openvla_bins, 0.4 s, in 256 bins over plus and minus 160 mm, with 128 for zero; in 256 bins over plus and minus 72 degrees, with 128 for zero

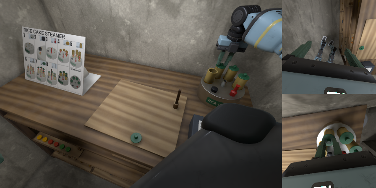R 401 -154 673, 0 70 71, 97 18 -18, 24. L -292 144 205, 0 71 71, 61 -56 56, 110. Base. Head -36 45. Camera 537, 0 -71 -71

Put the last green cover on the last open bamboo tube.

108 120 99 128 128 128 55 128 128 128 128 128 128 255 128 128 128 128 128
